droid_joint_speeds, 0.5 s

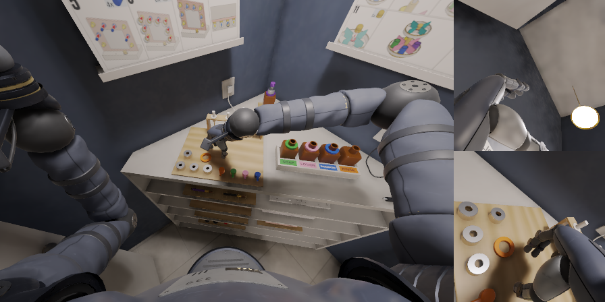R joints 94 27 -104 114 -125 58 -115, 489 12 943, 0 0 -100, 82 57 0, 49, tips 15 15 125, 24 79 126, 6 79 125, -10 40 66, -21 39 60. L joints 31 13 7 141 -26 1 108, 344 219 1435, 33 -63 70, 20 -68 -71, 96, tips 15 12 123, 21 -106 124, 4 -106 125, -13 -107 122, -28 -104 102. Torso joints 688. Camera 126 -4 1393, 62 -3 -78, -4 -100 0

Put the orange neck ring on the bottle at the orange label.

[-0.10, -0.24, -0.02, -0.25, 0.00, -0.16, -0.19, 0.48, 0.000, 0.000, 0.000, 0.000, 0.000, 0.000, 0.000, 0.000, 0.000, 0.000, 0.000, 0.000, 0.000, 0.000, 0.000, 0.00, 0.00, 0.00, 0.00, 0.00, 0.00, 0.00, 0.00, 0.000, 0.000, 0.000, 0.000, 0.000, 0.000, 0.000, 0.000, 0.000, 0.000, 0.000, 0.000, 0.000, 0.000, 0.000, 0.000]
